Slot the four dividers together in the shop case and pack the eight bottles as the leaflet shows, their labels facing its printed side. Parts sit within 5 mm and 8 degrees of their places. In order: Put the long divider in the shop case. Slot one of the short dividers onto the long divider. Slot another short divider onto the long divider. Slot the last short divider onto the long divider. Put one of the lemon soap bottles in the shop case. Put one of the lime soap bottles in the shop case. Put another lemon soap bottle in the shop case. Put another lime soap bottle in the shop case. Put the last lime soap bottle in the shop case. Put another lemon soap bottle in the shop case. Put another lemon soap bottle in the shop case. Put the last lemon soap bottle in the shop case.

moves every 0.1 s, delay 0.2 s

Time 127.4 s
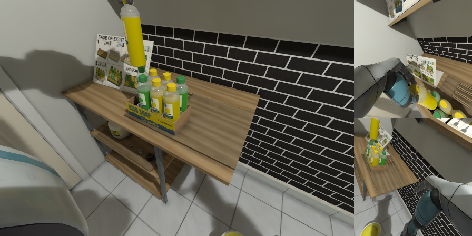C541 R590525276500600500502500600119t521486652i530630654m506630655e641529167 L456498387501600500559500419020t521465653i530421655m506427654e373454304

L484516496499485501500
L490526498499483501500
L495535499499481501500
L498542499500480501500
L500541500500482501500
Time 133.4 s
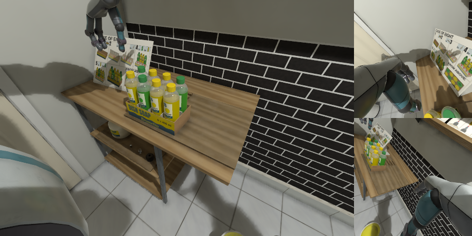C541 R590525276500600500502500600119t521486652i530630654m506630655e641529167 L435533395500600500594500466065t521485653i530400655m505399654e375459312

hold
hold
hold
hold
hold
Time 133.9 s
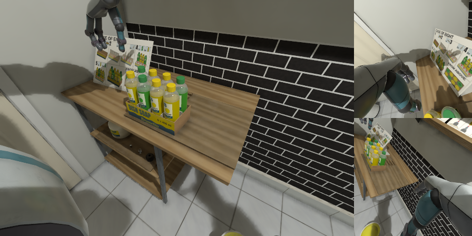C541 R590525276500600500502500600119t521486652i530630654m506630655e641529168 L435533395500600500594500466065t521485653i530400655m505399654e376459312

done
